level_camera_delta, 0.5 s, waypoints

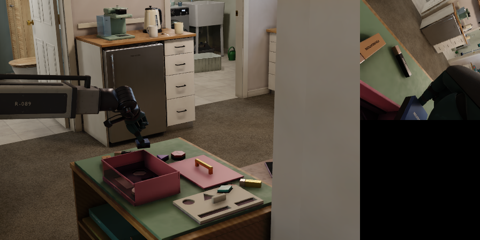R -157 619 1719, 38 92 12, -26 -2 97, 19, tips 15 18 122, 15 74 123, 7 32 73, -8 28 66, -17 31 57. Base. Camera 1554, -1 30 95, 100 3 0

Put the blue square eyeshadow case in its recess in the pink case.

R529512401500467500485t501514497i501487498m500501497r500501498l500500500 B500500500
